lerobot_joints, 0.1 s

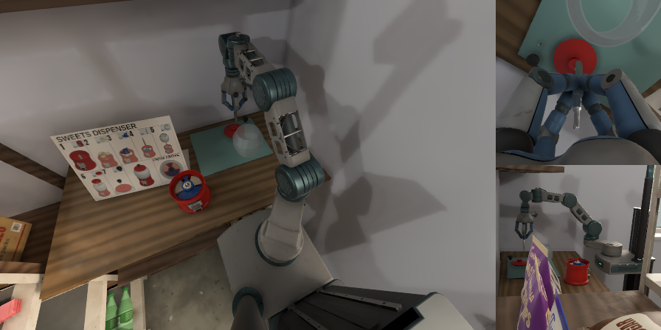R joints 43 -47 37 57 1 85 -77, 659 -78 196, 1 0 -100, 17 99 0, 8, tips 0 -12 157, 10 0 157, 0 15 156, -16 0 157. Torso joints 586. Base. Camera 6 135 706, 51 -22 -83, -39 -92 0
{"j1.pos": 42.6, "j2.pos": -47.0, "j3.pos": 37.4, "j4.pos": 57.1, "j5.pos": 0.9, "j6.pos": 85.2, "j7.pos": -76.8, "grip.pos": 5, "thumb_x.pos": 0.0, "thumb_y.pos": -11.9, "thumb_z.pos": 156.6, "index_x.pos": 10.4, "index_y.pos": 0.0, "index_z.pos": 157.1, "middle_x.pos": 0.0, "middle_y.pos": 15.4, "middle_z.pos": 156.4, "ring_x.pos": -15.9, "ring_y.pos": 0.0, "ring_z.pos": 157.0, "t1.pos": 586.3, "forward.pos": 0.0, "left.pos": 0.0, "turn_left.pos": 0.0}

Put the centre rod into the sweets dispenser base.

{"j1.pos": 44.6, "j2.pos": -56.9, "j3.pos": 31.0, "j4.pos": 63.6, "j5.pos": 0.2, "j6.pos": 85.0, "j7.pos": -86.1, "grip.pos": 0, "thumb_x.pos": 0.0, "thumb_y.pos": 1.2, "thumb_z.pos": 149.5, "index_x.pos": -9.6, "index_y.pos": 0.0, "index_z.pos": 144.0, "middle_x.pos": 0.0, "middle_y.pos": -3.4, "middle_z.pos": 145.3, "ring_x.pos": 4.5, "ring_y.pos": 0.0, "ring_z.pos": 144.7, "t1.pos": 586.4, "forward.pos": 0.0, "left.pos": 0.0, "turn_left.pos": 0.0}
